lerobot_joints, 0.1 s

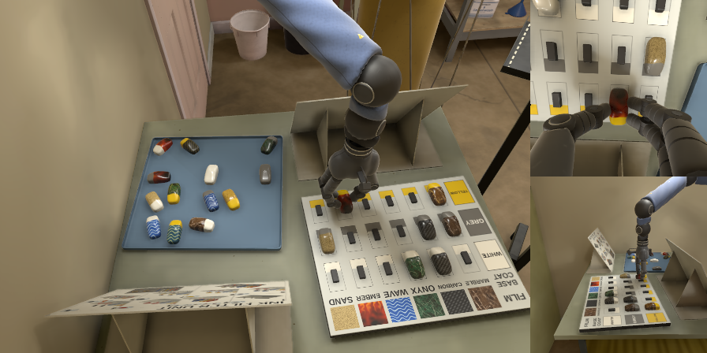R joints 96 45 -118 95 -69 1 -135, 783 -358 70, 0 -5 -100, 8 -100 5, 23, tips 0 -22 176, 15 22 178, -15 23 177. Torso joints 846. Base. Camera 1342 -519 886, -61 -4 -79, 2 100 -6
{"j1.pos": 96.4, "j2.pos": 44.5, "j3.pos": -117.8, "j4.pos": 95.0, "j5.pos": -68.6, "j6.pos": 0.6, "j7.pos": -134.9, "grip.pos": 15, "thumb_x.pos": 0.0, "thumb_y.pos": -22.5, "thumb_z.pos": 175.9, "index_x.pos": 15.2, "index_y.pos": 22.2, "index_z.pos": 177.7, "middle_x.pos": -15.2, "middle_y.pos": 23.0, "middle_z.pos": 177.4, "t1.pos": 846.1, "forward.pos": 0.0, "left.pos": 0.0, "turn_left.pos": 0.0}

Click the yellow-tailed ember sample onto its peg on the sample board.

{"j1.pos": 96.4, "j2.pos": 44.6, "j3.pos": -117.8, "j4.pos": 95.2, "j5.pos": -68.6, "j6.pos": 0.6, "j7.pos": -134.9, "grip.pos": 5, "thumb_x.pos": 0.0, "thumb_y.pos": 2.9, "thumb_z.pos": 164.6, "index_x.pos": 15.2, "index_y.pos": 1.2, "index_z.pos": 169.8, "middle_x.pos": -15.2, "middle_y.pos": 4.7, "middle_z.pos": 170.3, "t1.pos": 846.1, "forward.pos": 0.0, "left.pos": 0.1, "turn_left.pos": 0.0}
